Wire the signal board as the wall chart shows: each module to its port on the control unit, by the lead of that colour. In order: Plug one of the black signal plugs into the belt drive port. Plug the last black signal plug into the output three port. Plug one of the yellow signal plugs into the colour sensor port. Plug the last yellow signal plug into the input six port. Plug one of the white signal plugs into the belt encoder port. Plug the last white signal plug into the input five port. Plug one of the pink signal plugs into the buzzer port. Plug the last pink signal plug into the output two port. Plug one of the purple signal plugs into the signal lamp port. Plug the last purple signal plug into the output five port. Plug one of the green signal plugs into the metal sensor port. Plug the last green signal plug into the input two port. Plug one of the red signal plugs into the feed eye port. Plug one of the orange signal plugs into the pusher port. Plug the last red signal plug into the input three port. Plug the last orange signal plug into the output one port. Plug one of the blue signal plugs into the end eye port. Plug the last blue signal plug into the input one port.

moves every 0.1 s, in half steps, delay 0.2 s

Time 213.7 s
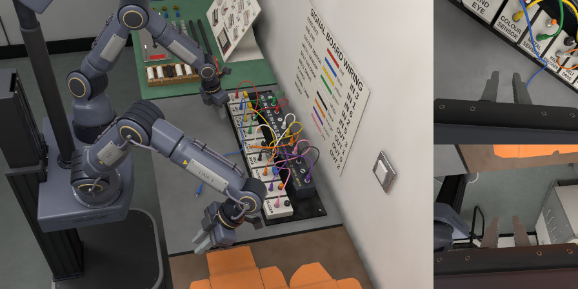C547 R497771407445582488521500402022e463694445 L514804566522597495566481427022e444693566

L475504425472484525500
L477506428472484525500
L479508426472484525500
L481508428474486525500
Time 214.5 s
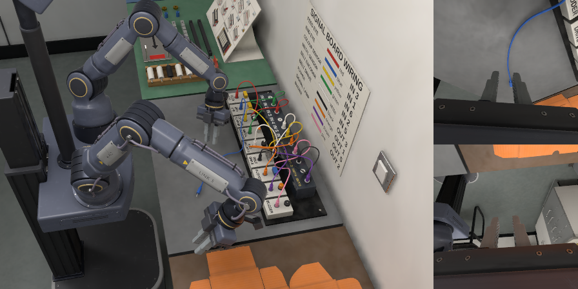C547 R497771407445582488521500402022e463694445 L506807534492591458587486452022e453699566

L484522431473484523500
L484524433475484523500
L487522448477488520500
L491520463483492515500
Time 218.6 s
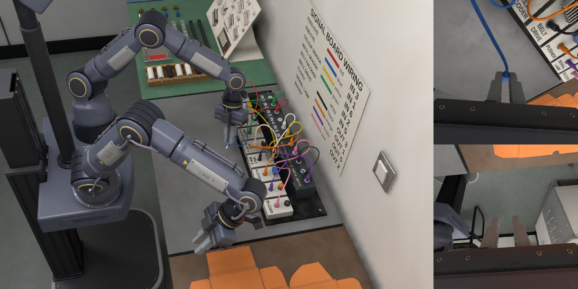C547 R497771407445582488521500402022e463694445 L524799533498595467581482444011e458704558

L556460594526516475500
L556464594524516474500
L556466594524514474500
L556468594525514477500
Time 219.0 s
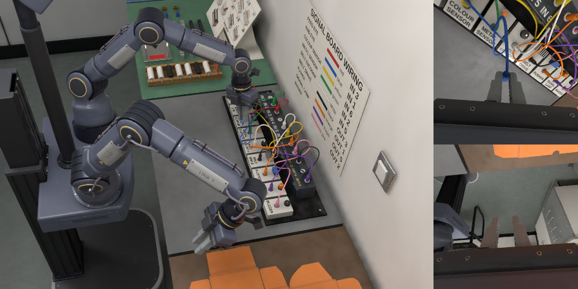C547 R497771407445582488521500402022e463694445 L537791552513598484571480432011e457703561

L555470596525516477500
L557474598524516474500
L556478600524514474500
L553484597524514474500
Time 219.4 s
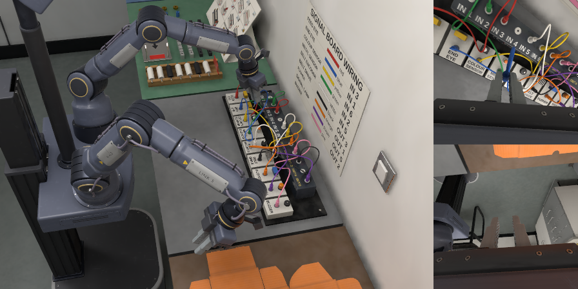C547 R497771407445582488521500402022e463694445 L549784572528596500559482421011e458704565

L551492595524516474500
L550506592524516474500
L545524587524514474500
L531552566523514476500
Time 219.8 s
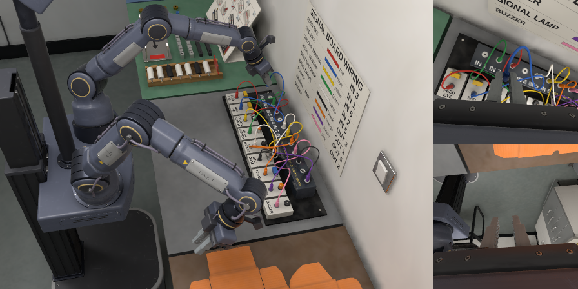C547 R497771407445582488521500402022e463694445 L561782593546588512546487412011e460707571

L517574547521514478500
L504578521518512481500
L494570507516510485500
L492548498511506488500
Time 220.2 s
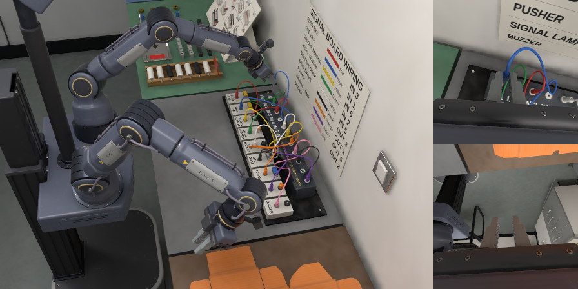C547 R497771407445582488521500402022e463694445 L568794607561577520535496407011e464712577

L492528498
L495514497500502498500
L496504499
hold
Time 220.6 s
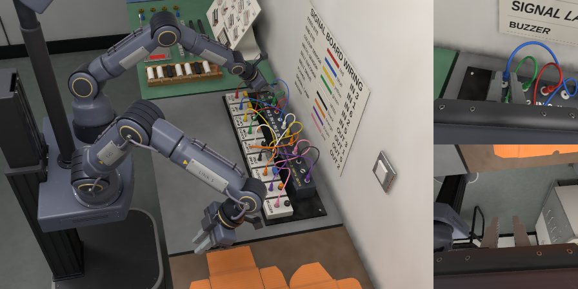C547 R497771407445582488521500402022e463694445 L567803606567571522532500405011e466715576

hold
L497508503
L495518503
L495520503
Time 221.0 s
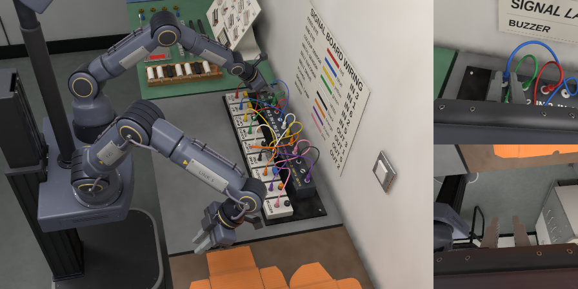C547 R497771407445582488521500402022e463694445 L567804606567571522531500405011e466715576

L498516502
L498510502
hold
hold
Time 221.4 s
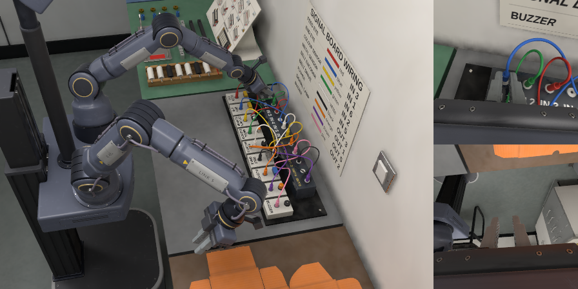C547 R497771407445582488521500402022e463694445 L566808607567571522531500405011e467718577

L498510502
L498518502
L498522502
L498520502
